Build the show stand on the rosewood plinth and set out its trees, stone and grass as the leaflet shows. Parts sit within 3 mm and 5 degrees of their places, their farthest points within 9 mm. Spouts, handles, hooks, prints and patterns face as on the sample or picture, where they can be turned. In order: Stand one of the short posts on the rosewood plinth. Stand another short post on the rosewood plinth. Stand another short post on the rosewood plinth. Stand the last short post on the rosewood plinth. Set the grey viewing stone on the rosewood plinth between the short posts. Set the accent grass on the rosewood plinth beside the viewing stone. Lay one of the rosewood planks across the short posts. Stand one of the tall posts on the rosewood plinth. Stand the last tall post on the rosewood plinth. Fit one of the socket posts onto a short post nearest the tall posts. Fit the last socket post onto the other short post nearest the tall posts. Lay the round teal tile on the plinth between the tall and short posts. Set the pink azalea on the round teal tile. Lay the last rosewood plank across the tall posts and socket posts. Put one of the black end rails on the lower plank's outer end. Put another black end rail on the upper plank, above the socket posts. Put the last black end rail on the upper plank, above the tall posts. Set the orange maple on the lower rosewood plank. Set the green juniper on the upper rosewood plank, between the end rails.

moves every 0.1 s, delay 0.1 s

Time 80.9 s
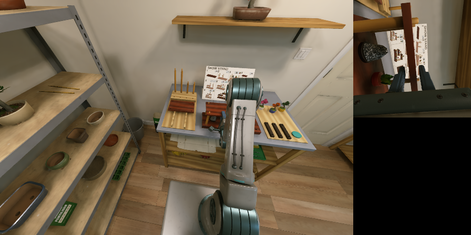C546 R575640397514500599500400500028e552554334

hold
hold
R499500489500501500500
R497499479
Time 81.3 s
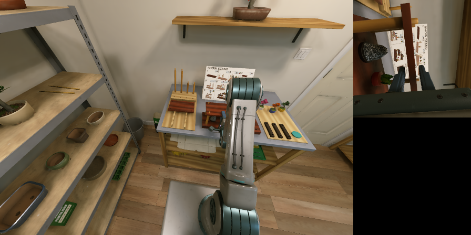C546 R575640397514500599500400500028e552554334

R492498474498500503500
R487496477494499508500
R480493485488499515500
R473489494484499520500
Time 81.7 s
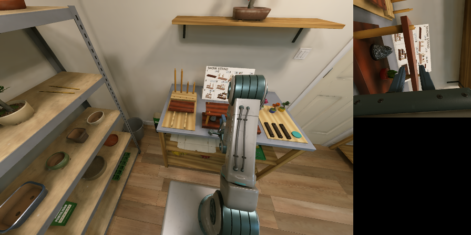C546 R571639387514508599508401506028e551550331

R469487501481500524500
R467487506479501525512
R466485513478503524500
R466484519478504523500
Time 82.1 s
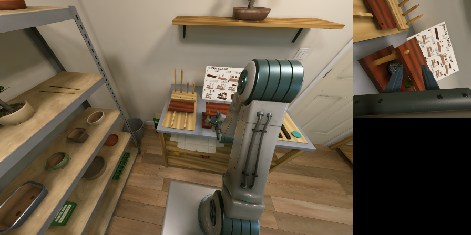C546 R558634388507538592541414532040e546531310

R467483528477507522500
R468482536477509520500
R469481543478511517500
R472481546480512515500
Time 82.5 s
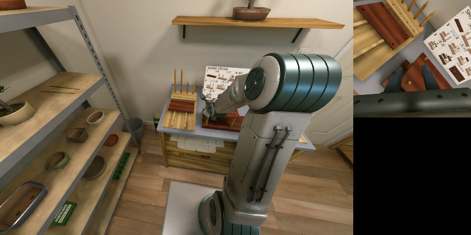C546 R544626401500566575567444548040e542524296

R470480545480514514500
R469478543480515513500
R466475541481517512500
R467473539481519512500
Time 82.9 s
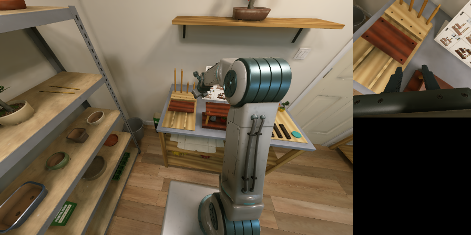C546 R532617420499584554586473544040e537529307

R467474533483519510500
R469475527485518509500
R473478520488516507500
R480482515491512505500
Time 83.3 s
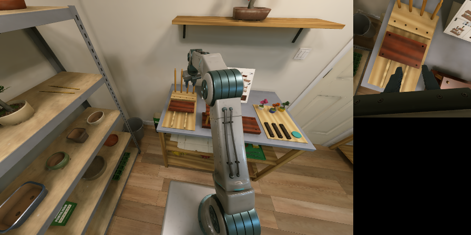C546 R518606433498595532597495523040e529543325

R488489509494507503500
hold
R500498500500501501500
hold
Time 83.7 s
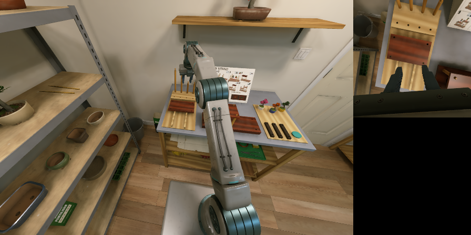C546 R513603436497597525599500514040e526555334

hold
B504500501
B513500502
B527500504
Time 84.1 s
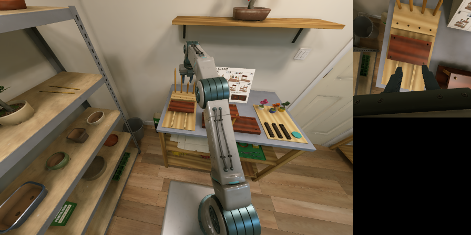C546 R513602436497597526599500513040e526554334

B540500506
B551500508
B558501509
B563501510
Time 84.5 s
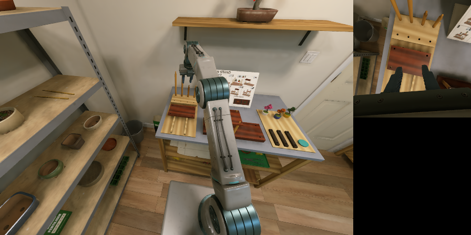C546 R513602436497597526599500514040e526554331

B565501510
B563501508
B558500508
B551500506
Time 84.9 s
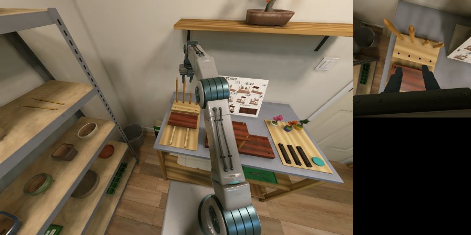C546 R513603436497597525599500514040e526554331

B541500506
B528500505
B514500503
hold
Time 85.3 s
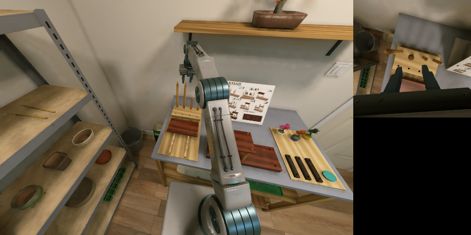C546 R513603436497597525599500514040e526554333

hold
hold
hold
hold
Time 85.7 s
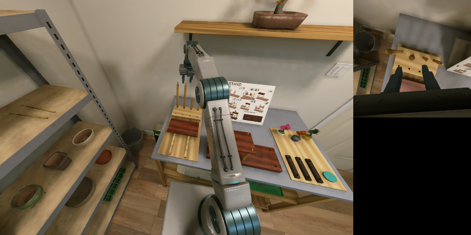C546 R513603436497597526599500514040e526554334

hold
R499509505
R499520511
R498531517
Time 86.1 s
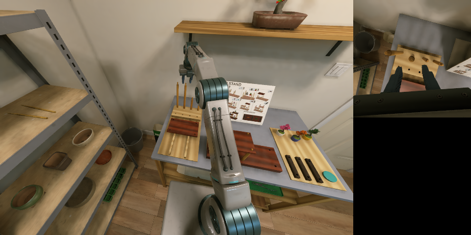C546 R513605437497597526599500514040e526555335

R498535518500500500488
R498536513
R499533507
R500528502
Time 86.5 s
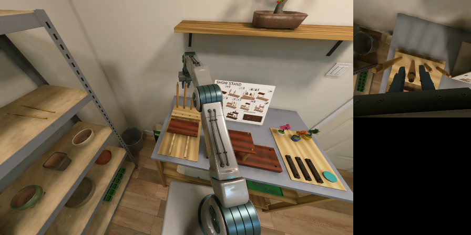C546 R512619443497597525599500514028e525565341

R499523500
R499513500
R500504500
hold
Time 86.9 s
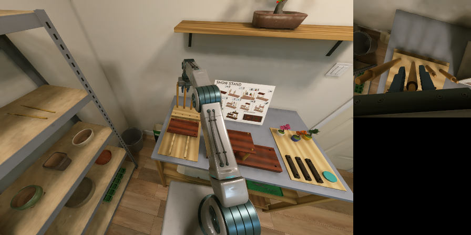C546 R512627444497597525599500514028e525566342

R501500500500500500472
hold
hold
hold
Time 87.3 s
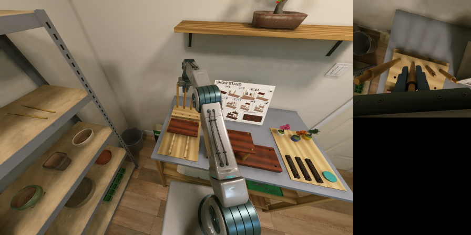C546 R512627444497597525599500514015e525566342

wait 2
R500488500
R501477499
R507471495499501501500
R514473490497503502500
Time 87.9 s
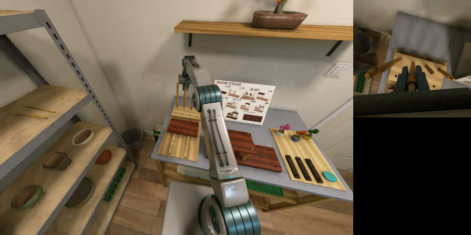C546 R512621443497597525599500514015e525566342

R528479480495506505500
R540487469493509507500
R549491462492511507500
R551493461492511506500
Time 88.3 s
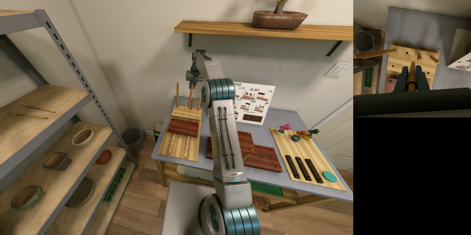C546 R526614434491598519600508503015e532556337

R551494462492511505500
R552494461493511504500
R552494461495511503500
R552495462496511501500
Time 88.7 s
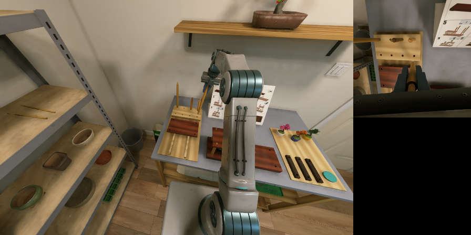C546 R547611417487599511598515486015e542544326

R552496462497511500500
R553498463497511499500
R554498463498511498500
R554499463499511497500
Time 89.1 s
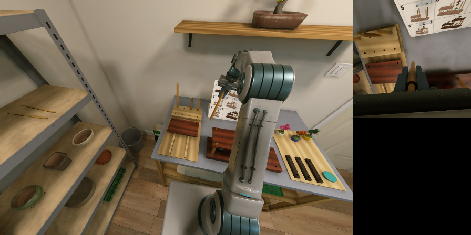C546 R569610402488599509594514469015e549536316

R554499462500511497500
R554500462500511496500
R554500462500512496500
R553501461500512495500
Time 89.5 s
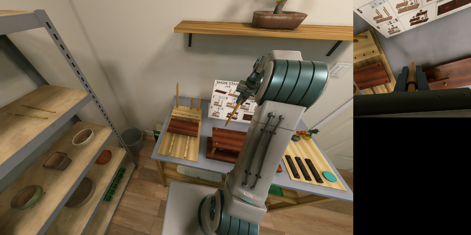C546 R592610386494599510588510454015e554530307

R553500461501512495500
R552501460502512495500
R552501460502512495500
R552501459502512494500
